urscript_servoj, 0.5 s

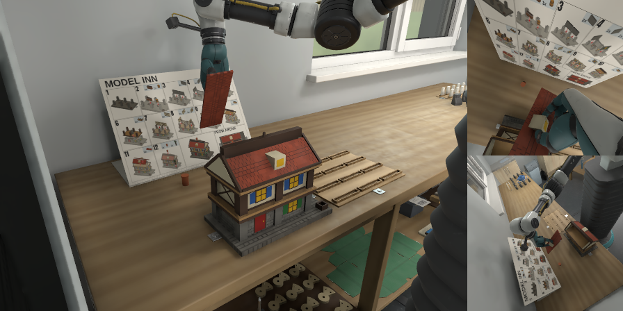R joints 32 54 60 60 -107 69, 407 -559 225, 1 80 -60, 3 -60 -80, 14, tips 15 26 124, 15 66 126, 6 44 67, -10 41 60, -22 40 54. Torso joints 463. Base. Camera 538 207 400, -21 -89 -40, -97 24 -2
servoj([0.5667, 0.9372, 1.0513, 1.0468, -1.8651, 1.2030])
rq_move(219)
set_thumb([0.015, 0.026, 0.124])
set_index([0.015, 0.066, 0.126])
set_middle([0.006, 0.044, 0.067])
set_ring([-0.010, 0.041, 0.060])
set_little([-0.022, 0.040, 0.054])
set_torso([0.463])
set_base([0.000, 0.000, 0.0000])

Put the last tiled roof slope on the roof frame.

servoj([0.4251, 0.9299, 1.3150, 1.1532, -1.6440, 0.9364])
rq_move(255)
set_thumb([0.015, 0.032, 0.124])
set_index([0.016, 0.058, 0.124])
set_base([0.000, 0.000, -0.0002])
